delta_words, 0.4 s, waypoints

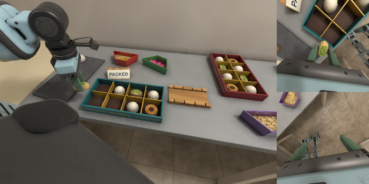R 436 132 -62, 0 100 0, 81 0 -58, 110. L -210 315 326, -1 100 0, 23 0 -97, 33. Base. Camera 406, 0 74 67, 100 0 0

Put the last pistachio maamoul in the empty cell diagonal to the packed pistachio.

R right 0 L right 108 down 12 near 32 cw 22 tipright 1 close 1 B500500500
